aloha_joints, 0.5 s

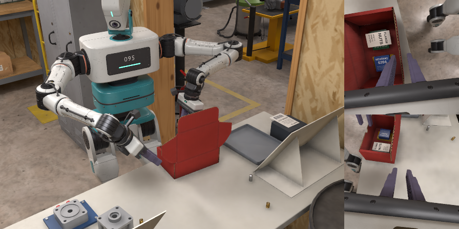R joints 91 31 -94 59 131 -73 -71, 589 -99 979, -5 64 -76, 100 4 -2, 25. L joints 91 47 -94 117 93 -75 -18, 400 128 916, 1 -20 -98, -100 -4 0, 30. Torso joints 360. Base. Camera 1652 -584 1812, -77 41 -49, 47 88 -2
[1.592, 0.823, -1.648, 2.039, 1.622, -1.313, -0.321, 0.24, 1.592, 0.546, -1.646, 1.025, 2.286, -1.278, -1.244, 0.19, 0.360, 0.000, 0.000, 0.000]

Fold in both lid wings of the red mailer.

[1.514, 0.818, -1.686, 2.023, 1.532, -1.247, -0.337, 0.24, 1.555, 0.480, -1.638, 1.031, 2.254, -1.214, -1.199, 0.19, 0.360, 0.000, 0.000, 0.000]
